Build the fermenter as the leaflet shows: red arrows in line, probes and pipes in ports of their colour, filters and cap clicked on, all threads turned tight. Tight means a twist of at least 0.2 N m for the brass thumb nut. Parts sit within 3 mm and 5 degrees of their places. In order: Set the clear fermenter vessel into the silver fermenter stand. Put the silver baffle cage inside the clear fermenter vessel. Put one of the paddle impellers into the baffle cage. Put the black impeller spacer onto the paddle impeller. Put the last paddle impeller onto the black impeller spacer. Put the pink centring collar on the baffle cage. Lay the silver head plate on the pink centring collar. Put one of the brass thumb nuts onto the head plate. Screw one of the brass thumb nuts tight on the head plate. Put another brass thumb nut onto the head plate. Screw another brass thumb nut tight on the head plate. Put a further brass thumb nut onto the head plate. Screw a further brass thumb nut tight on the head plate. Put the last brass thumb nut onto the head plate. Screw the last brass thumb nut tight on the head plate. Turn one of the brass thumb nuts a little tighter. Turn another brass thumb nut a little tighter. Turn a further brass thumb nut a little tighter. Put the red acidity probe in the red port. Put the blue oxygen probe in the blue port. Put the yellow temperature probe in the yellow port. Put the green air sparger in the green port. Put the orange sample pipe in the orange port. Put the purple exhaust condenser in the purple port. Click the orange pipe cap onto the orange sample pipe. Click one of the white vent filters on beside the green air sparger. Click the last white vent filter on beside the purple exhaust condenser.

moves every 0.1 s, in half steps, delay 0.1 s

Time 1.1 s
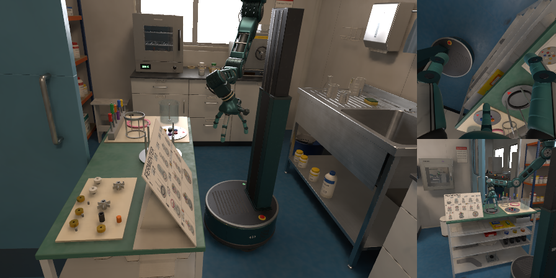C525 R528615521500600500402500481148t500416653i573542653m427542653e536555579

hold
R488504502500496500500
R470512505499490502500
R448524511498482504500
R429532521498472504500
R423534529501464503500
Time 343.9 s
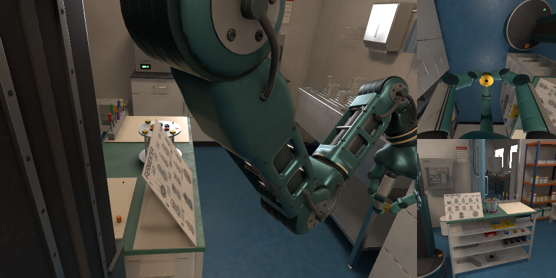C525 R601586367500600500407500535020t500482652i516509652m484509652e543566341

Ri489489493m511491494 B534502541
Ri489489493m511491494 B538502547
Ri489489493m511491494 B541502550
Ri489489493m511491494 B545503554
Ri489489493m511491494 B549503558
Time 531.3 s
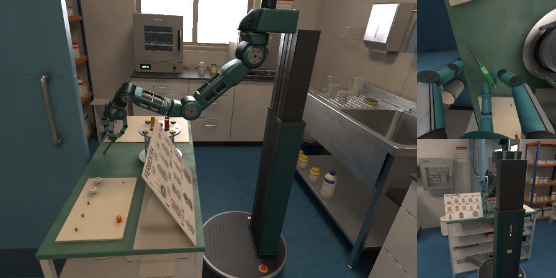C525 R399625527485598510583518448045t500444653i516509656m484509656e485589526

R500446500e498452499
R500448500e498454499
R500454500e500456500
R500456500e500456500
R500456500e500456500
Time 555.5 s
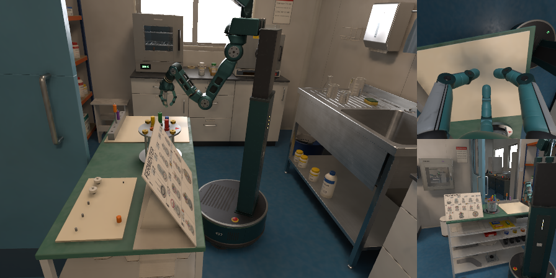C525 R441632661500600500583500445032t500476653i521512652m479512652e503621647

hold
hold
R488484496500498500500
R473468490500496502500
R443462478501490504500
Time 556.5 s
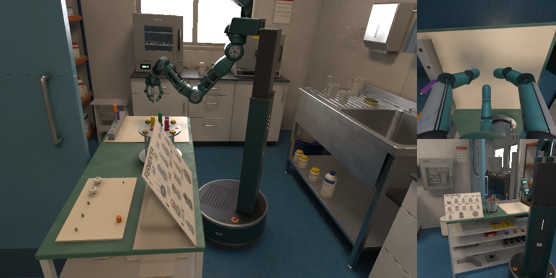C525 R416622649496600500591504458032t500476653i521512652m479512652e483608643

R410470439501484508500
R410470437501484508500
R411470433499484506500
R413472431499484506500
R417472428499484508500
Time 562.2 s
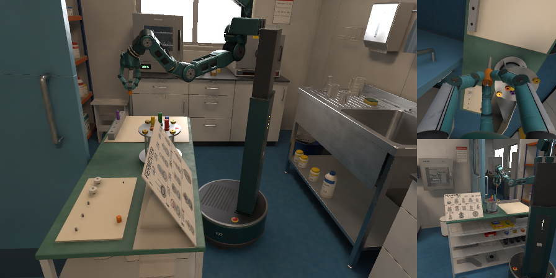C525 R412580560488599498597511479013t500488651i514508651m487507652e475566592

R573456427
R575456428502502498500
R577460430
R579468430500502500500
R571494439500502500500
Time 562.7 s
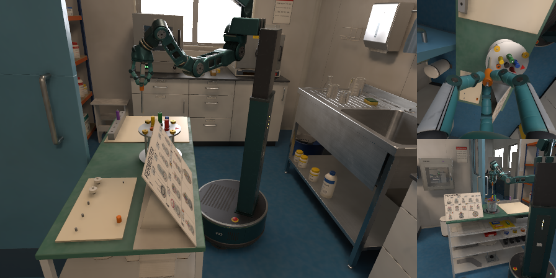C525 R433569540489599499597511477013t500488651i514508651m487507652e487556577

R557530452
R539556469500502498500
R518558486
R505540497
hold
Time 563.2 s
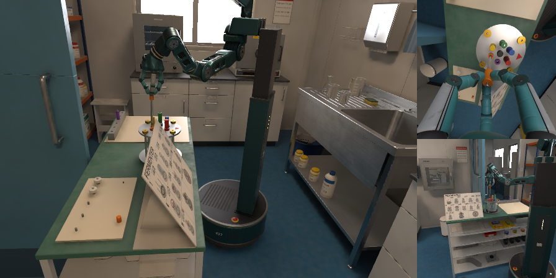C525 R442578532489599499597510476013t500488651i514508651m487507652e494561573

hold
hold
R500500500
R498502500t500513493i481490489m520490488
R496512501500500498500i480490489m520490488
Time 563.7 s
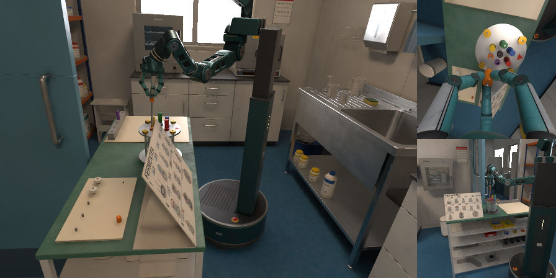C525 R442580532489599499597510476013t500488651i514508651m487507652e494563574

R494520501499500496500i480490489m520490488
R496522501i480490489m520490488
R498518500i480490488m520490488
R500516500i480490488m520490488
R500514500i480490488m520490488
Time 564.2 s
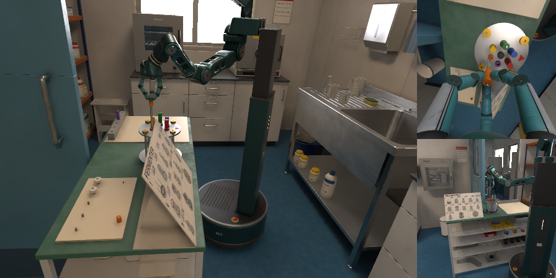C525 R441584532491600498597508476013t500488651i514508652m487507652e493565575

R500508500i480490488m520490488
Ri480490488m520490488
Ri480490488m520490488
Ri480490488m520490488
R502504500i480490488m520490488
R502522500i480491488m520490488
R500544500i480491488m520490488
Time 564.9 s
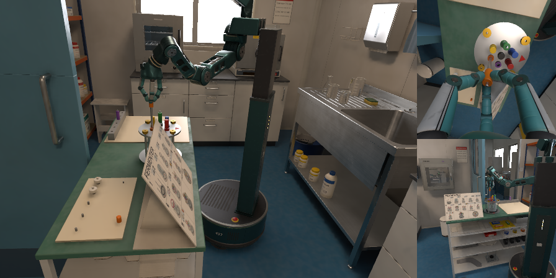C525 R441586532491600498597508476013t500488651i514508651m487507652e494567575

R500562500i480491488m520490488
R500572500i480491488m520490488
R500576502i480491488m520490488
R500574500i480491488m520490488
R500562500i480491488m520490488
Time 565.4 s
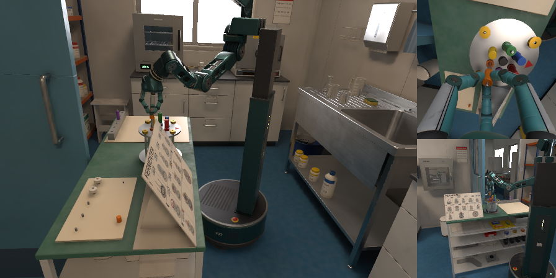C525 R441601532491600498597508476013t500488651i514508651m487507652e495576578

R500548500i480491488m520490487
R500528500i480491488m520490487
Ri480491488m520490487
Ri480491488m520490488
Ri480491488m520490488
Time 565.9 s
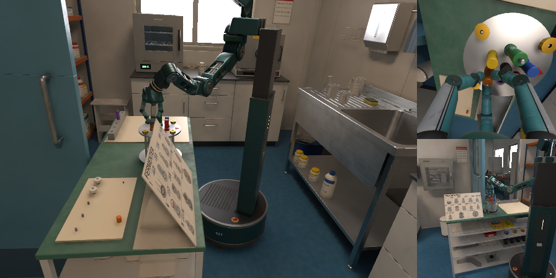C525 R441611532491600498597508476013t500488651i514508651m487507651e497581580

Rt500510495i485493492m515493492
Rt500503499i495497498m505497498
Rt500499500i501500500m499500500
Rt500499500
Rt500498500i501501500m499501500
Rt500498500i502501500m498501500
Rt500497500i503501500m497502500
hold
Rt500497500m499501500
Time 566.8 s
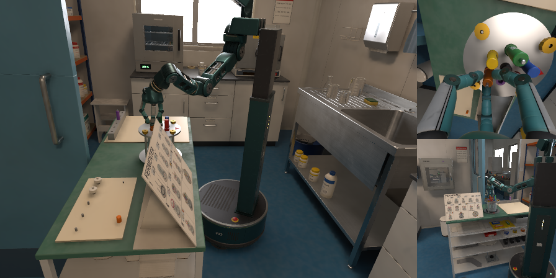C525 R441612532491600498597508476020t500484652i518510652m484509652e497581580

Rt500497500i499500500
Rt500497500m499500500
hold
Ri500500501
Rt500499500
hold
R500496502t500496501i503502500m497502501
R500478502
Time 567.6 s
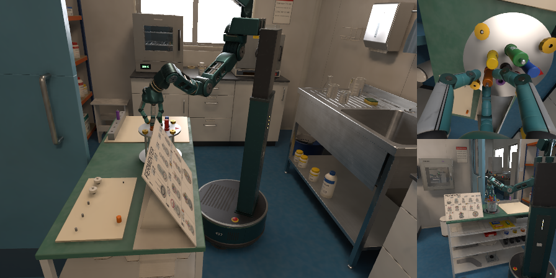C525 R441612532491600498597508476026t500479652i518511653m482510652e497581580

R498454502
R489430509t500499500m499501500
R477424523
R453456546500502500500
R434498567498504500500
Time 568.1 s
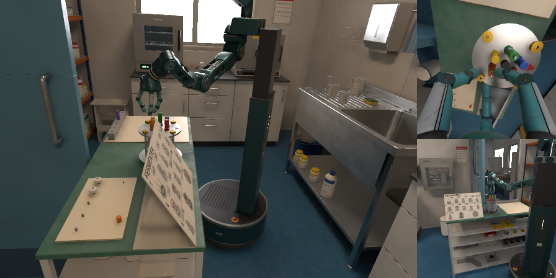C525 R438598535491600498597508476032t500476653i521512653m479512653e494575579

R422522578498504502500
R422526580497504504500
R426526582499504504500
R427526585497504504500
R429524585497506504500
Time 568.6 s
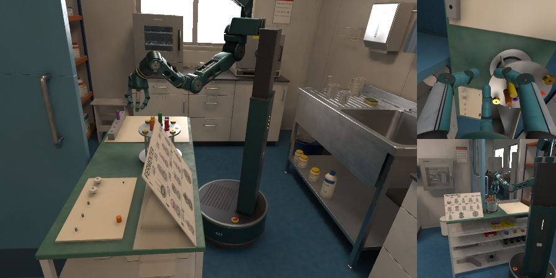C525 R417604557489599497595510472032t500475653i521512653m479512653e482581593

R429524587
R431524587499504504500
R433524588499504504500
R437524590499504504500
R438524592499504504500
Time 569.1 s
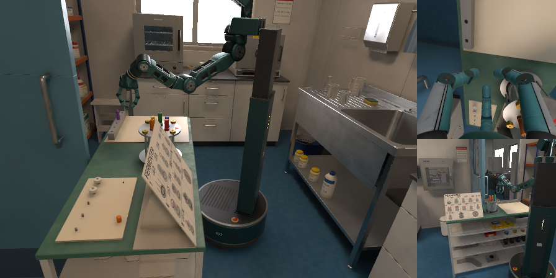C525 R401609577487599496594511468032t500475653i521512653m479512653e476584603

R440524593499504504500
R440522593499506504500
R442522595501504504500
R444522595501504506500
R446522597499504506500
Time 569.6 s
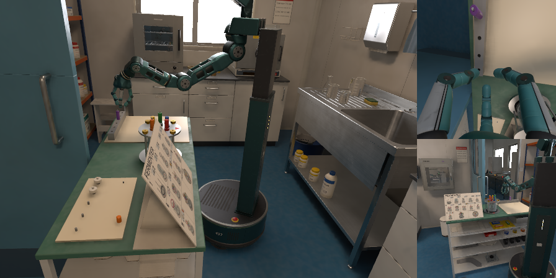C525 R385615601484599497593514465032t500475653i521512653m479512653e469585617

R450524598499504504500
R452528594501504504500
R457536587501504504500
R469538564501502504500
R482536540
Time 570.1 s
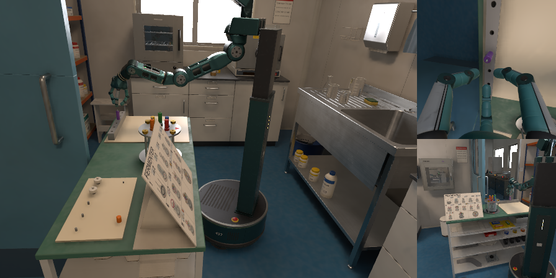C525 R372624626480598498591517462032t500475653i521512653m479512653e464582631

R494522517
R499508506500502502500
R500500500
hold
R500502498
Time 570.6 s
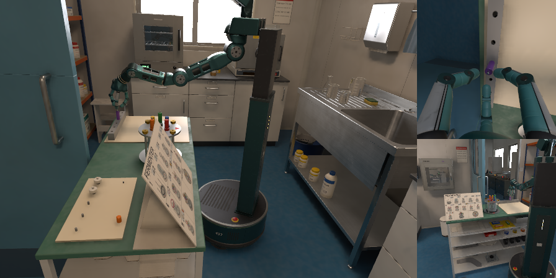C525 R371627628479598498590518461032t500475653i521512653m479512653e464582632

R500510498
R498522498
R498532500
R500536500
R502536502
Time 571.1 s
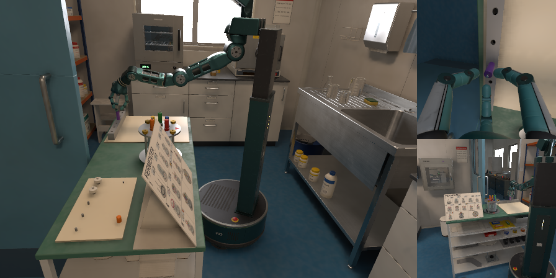C525 R371632627479598498590518461032t500475653i521512653m479512653e464583632

R500534500
R500522500
hold
hold
hold
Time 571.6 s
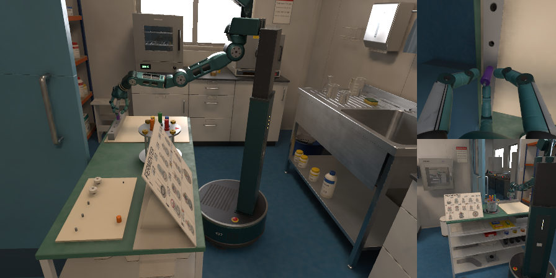C525 R371637627479598498590518461032t500475653i521512653m479512653e464583632

Rt500506500i495497500m505497500
hold
Rt500506500m505497500
Rt500506500i495497500m505497500
Rt500506500i495497500m505497500
Rt500506500i495497500m505497500
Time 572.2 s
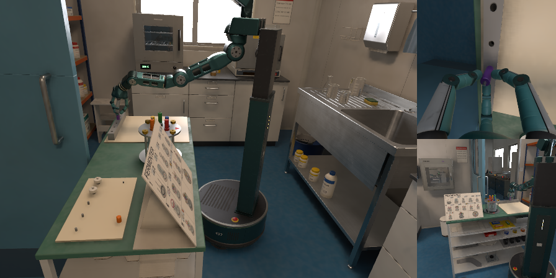C525 R371637628479598498590518461019t500483653i516509653m485509653e464583632

Rt500504498i496498498m504497498
Rt500509495i488493493m512493493
Rt500515491i481489488m519489487
Rt500517491i479488487m521488486
R500488500
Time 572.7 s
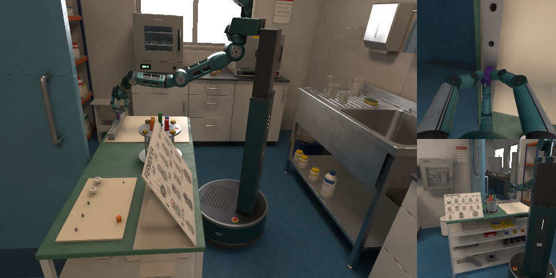C525 R371637628479598498590518461013t500486652i514508653m487508653e464583632

R500466500
R498446500t500515492
R500434498
R509432481500496500500
R523434453500490498500
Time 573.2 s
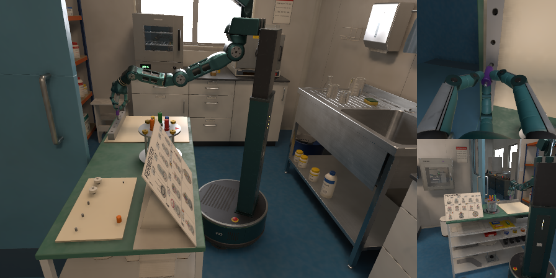C525 R371626627479598498590518461013t500486652i513508652m487508652e464583632

R539444427500486498500
R549458408500482498500
R554468401500480498500
R556466403500480498500
R558462405500482498500
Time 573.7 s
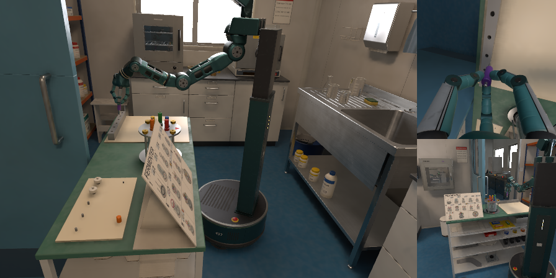C525 R381615609480598495595518473013t500486652i513508652m487508652e468586624

R560460407500480498500
R562460408500480498500
R563462410500480498500
R563460410500480498500
R565458412500480498500
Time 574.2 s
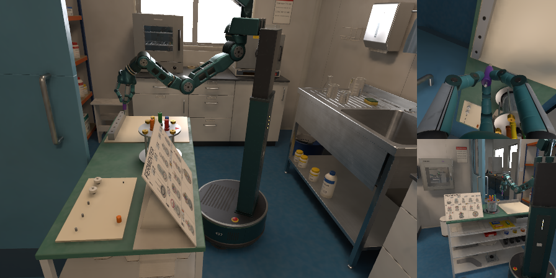C525 R398605583482598493598517492013t500486652i513508652m487508652e475588610

R567458412500478498500
R569458415500478498500
R570456417500478498500
R572456419500480498500
R574456420500478498500
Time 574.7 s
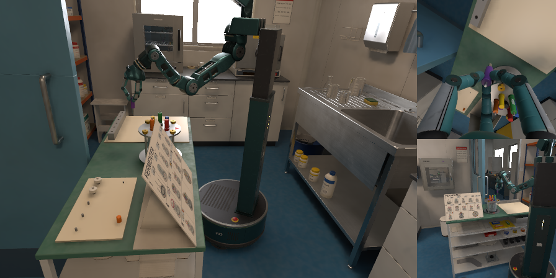C525 R416594561485598490598516510013t500486652i513508652m487508652e481585597

R576456422500478498500
R578456422500478498500
R579458424500478498500
R581468427500478498500
R583486427500478498500
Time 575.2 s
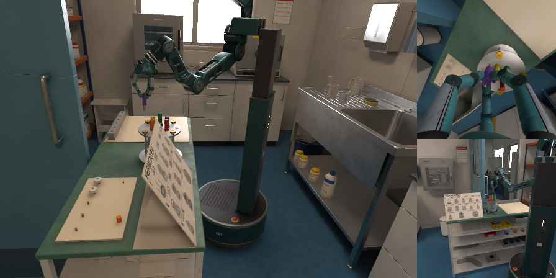C525 R435583541488599488594515529013t500486652i513508652m487508652e489579585

R574516436500480500500
R557552452500486500500
R534570473500490498500
R516566488
R502544498
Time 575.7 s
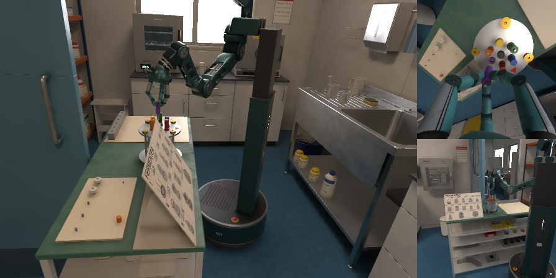C525 R450592529490599487590514542013t500486652i513508652m487508652e498586582

R500520500
hold
hold
hold
R500500502i479489486m521489487
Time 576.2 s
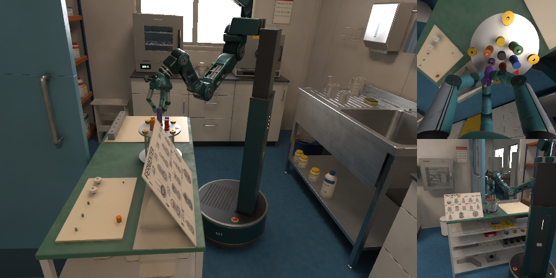C525 R450596529490599487590514542013t500486652i513508652m487508652e498588583

R500506502
R498516502502500498500
R498522500503500496500
R498520500
R500516500
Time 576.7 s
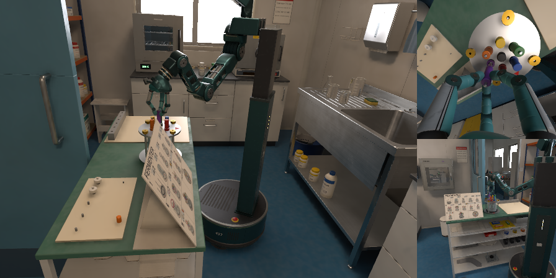C525 R450599529492599488590512542013t500486652i513508652m487508652e498588584

R500514500
R500510500
R500506500
hold
hold
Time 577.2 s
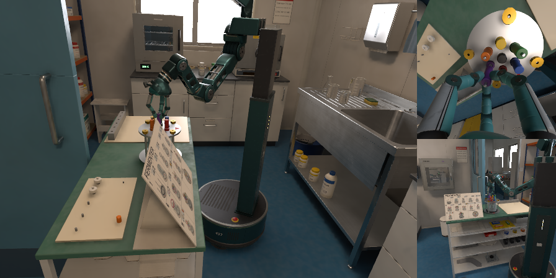C525 R450602528492599488590512542013t500486652i513508652m487508652e499590585

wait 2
R502512502
R502526502
R500532500
R500526500
R500514500
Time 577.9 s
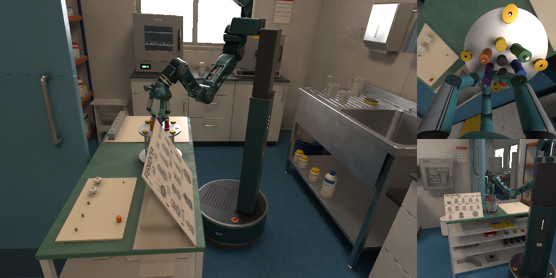C525 R450607528492599488590512542013t500486652i513508652m487508652e500592586

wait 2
Rt500511495i484492491m516492491
Rt500504498i494497497m506497497
Rt500499500i501500500m499500500
Rt500499500
Rt500498500i501501500m499501500
Rt500498500i502501500m498501500
Rt500495500i504502500m496502500
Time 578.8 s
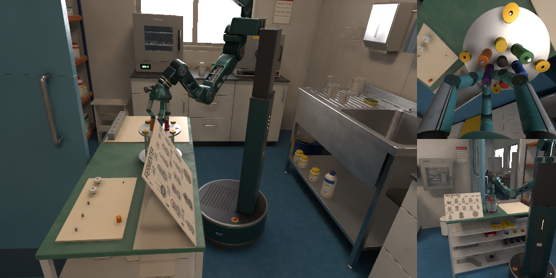C525 R450608529492599488590512542018t500483653i515509653m485509653e500593587

hold
Ri502501500
hold
hold
hold
R500478500
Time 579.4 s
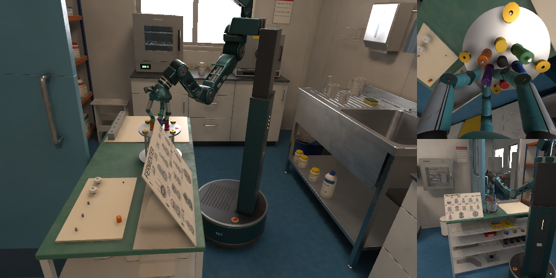C525 R450608529492599488590512542026t500479653i518511653m481511653e500593587

R500454502
R495424505500504500500
R488416512502510498500
R472438524503520496500
R458476539505530493500
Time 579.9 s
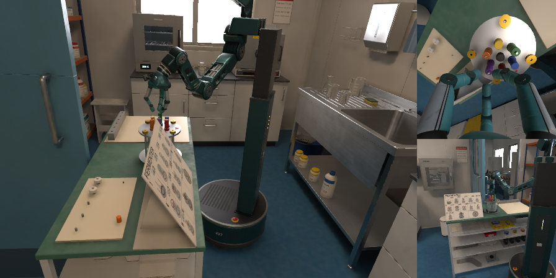C525 R449593530492599489592512538026t500479653i518511653m481511653e497586583

R449498547505536491500
R449500549505538493500
R451500548507538493500
R453500548507538493500
R455502548507538495500
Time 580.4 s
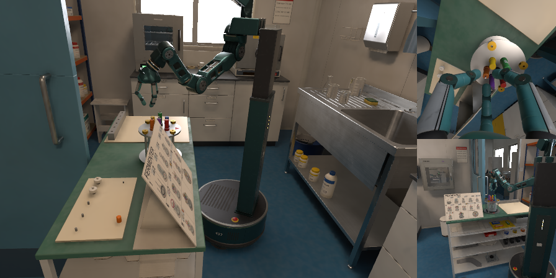C525 R435592543497600496600503504026t500479653i518511653m481511653e488577585

R457504546505534495500
R464512537505528495500
R474518527505520497500
R488514514
R497506506500504500500
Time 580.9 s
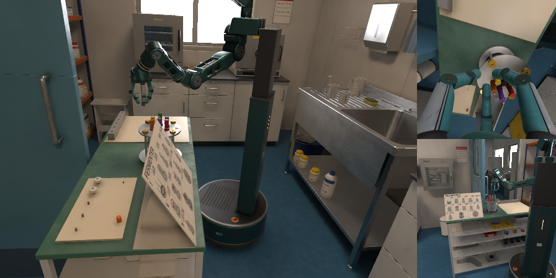C525 R427595552500600500598500482026t500479653i518511653m481511653e483574587

hold
hold
R500498500
R500488500e500490498
R500472500e500474498
R500456500e500460498
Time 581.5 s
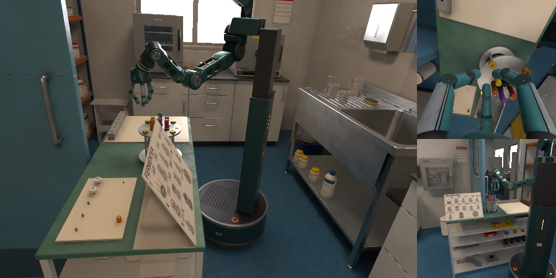C525 R427594552500600500598500482026t500479653i518511653m481511653e483572587

R502452500e500454498
R502458500e502458500
R500472500e504468503
hold
hold
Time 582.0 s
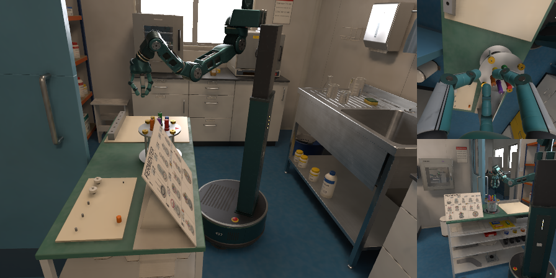C525 R427584552500600500598500482026t500479653i518511653m481511653e483564587

R500500500
hold
hold
B499500499
B496500493
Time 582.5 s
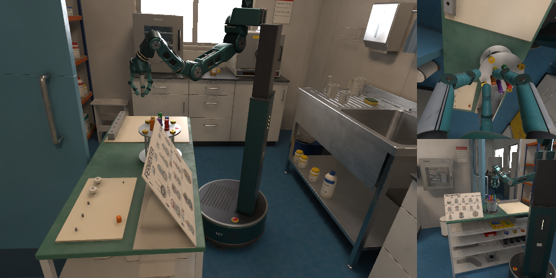C525 R427584552500600500598500482026t500479653i518511653m481511653e483563588

B492500483
B487500471
R502498502 B482501460
B477501450
B473501442
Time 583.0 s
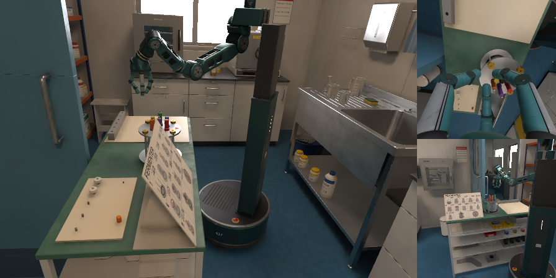C525 R425584562500600500596500473026t500479653i518511653m481511653e485563593

R502500502 B469502435
B466502427
R500498502 B464503422
R500498500 B462503419
B460503416
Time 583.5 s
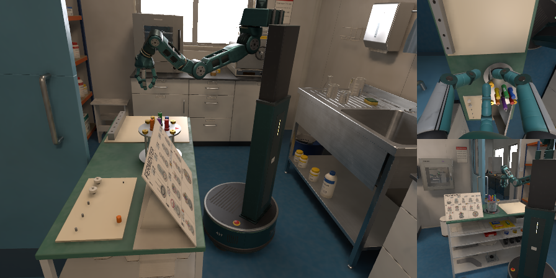C525 R426584590500600500587500450026t500479653i518511653m481511653e491564606

B460503417
B460503415
B461503417
B462503420
B465503425
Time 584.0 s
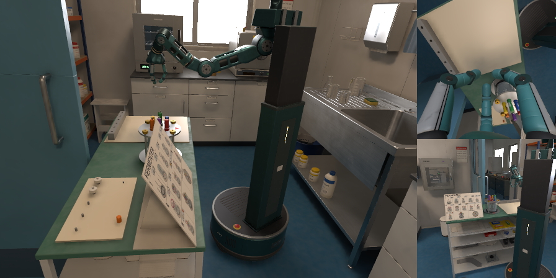C525 R434584618500600500570500429026t500479653i518511653m481511653e500564615

B468502431
B471502439
B475502448
R499500498 B479501456
B484501466
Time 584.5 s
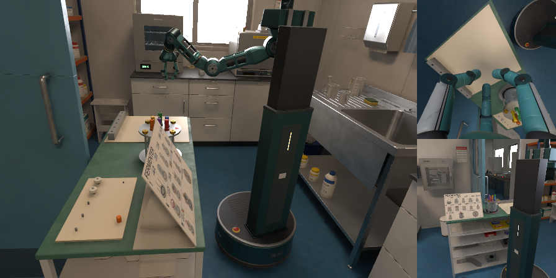C525 R448584642500600500550500413026t500479653i518511653m481511653e512564622

B489501476
B494501486
R497502500 B497501495
B494501497
B489501495
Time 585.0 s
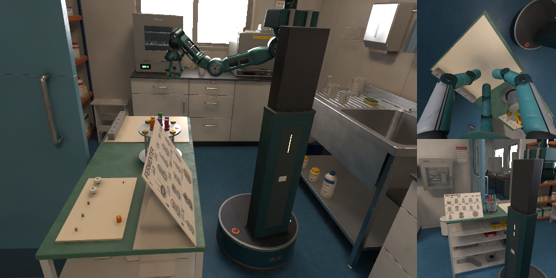C525 R452584646500600500545500410026t500479653i518511653m481511653e514563623

B482501493
R503496494 B475501491
B468501489
B463501488
B457501486
